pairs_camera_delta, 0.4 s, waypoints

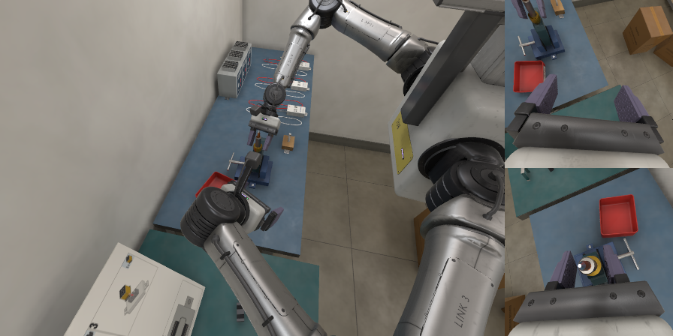R 20 -80 793, -31 95 9, -92 -32 23, 46. L 13 76 523, 47 -1 88, 75 53 -39, 94. Base. Camera 735, 3 -62 -78

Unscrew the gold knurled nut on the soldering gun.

R: position x=-4 y=-2 z=+1 rotation rx=-1.5 ry=+30.1 rz=+38.1 | L: position x=-1 y=+0 z=-1 rotation rx=-0.1 ry=+0.0 rz=+0.0 | base forward=+0 left=+0 turn_left=+0.0
